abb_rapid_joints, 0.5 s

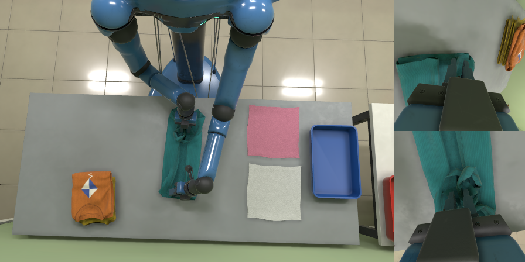R joints -49 -5 126 -17 -107 47, 349 4 46, 34 -2 -94, -8 -100 -1, 21. L joints -13 31 67 34 -78 7, 649 -39 35, 19 -60 -78, -15 -80 58, 17. Torso joints 607. Base. Camera 600 58 1452, -17 0 -99, -3 100 1
T_ROB_R: MoveAbsJ [-49.3,-5.2,125.8,-16.6,-107.4,47.4], vmax, fine, tool0;
T_ROB_R: g_MoveTo 21.5;
T_ROB_L: MoveAbsJ [-13.0,31.3,66.9,33.6,-77.9,6.6], vmax, fine, tool0;
T_ROB_L: g_MoveTo 16.6;
Set_torso [607.0];
Set_base [0.0,0.0,0.0];

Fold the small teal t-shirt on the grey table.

T_ROB_R: MoveAbsJ [-50.6,-4.4,125.1,-17.3,-107.6,48.3], vmax, fine, tool0;
T_ROB_R: g_MoveTo 29.5;
T_ROB_L: MoveAbsJ [-12.1,31.0,68.2,33.8,-79.2,6.5], vmax, fine, tool0;
T_ROB_L: g_MoveTo 27.6;
Set_base [0.0,-0.1,0.0];
